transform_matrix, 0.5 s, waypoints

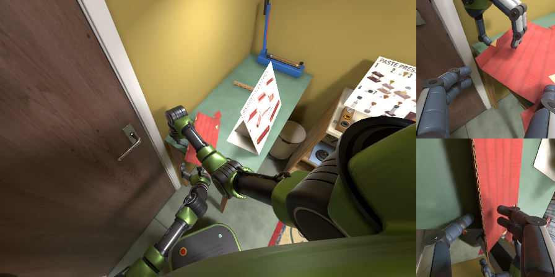R 571 -104 860, -24 -42 -88, -44 -76 48, 41, tips 0 -30 145, 12 28 146, -12 28 147. L 466 -64 850, 92 16 -36, 6 -96 -26, 120, tips 0 104 126, 12 -33 147, -12 -33 147. Base. Head -20 57. Camera 96 -23 1660, 51 -19 -84, -34 -94 0
right matrix: 0.867 -0.439 -0.238 0.571 -0.499 -0.759 -0.419 -0.104 0.003 0.481 -0.876 0.860; gripper: 0.041; thumb: 0.000 -0.030 0.145; index: 0.012 0.028 0.146; middle: -0.012 0.028 0.147
left matrix: 0.383 0.064 0.922 0.466 -0.217 -0.963 0.157 -0.064 0.898 -0.260 -0.355 0.850; gripper: 0.120; thumb: 0.000 0.104 0.126; index: 0.012 -0.033 0.147; middle: -0.012 -0.033 0.147
base: 0.000 0.000 0.000
head: -0.351 0.999

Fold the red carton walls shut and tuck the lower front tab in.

right matrix: 0.867 -0.457 -0.201 0.562 -0.499 -0.792 -0.353 -0.121 0.002 0.406 -0.914 0.867; middle: -0.012 0.028 0.146
left matrix: 0.391 0.078 0.917 0.466 -0.298 -0.932 0.207 -0.058 0.871 -0.354 -0.341 0.838; gripper: 0.105; thumb: 0.000 0.099 0.132; middle: -0.012 -0.032 0.147
head: -0.352 0.999
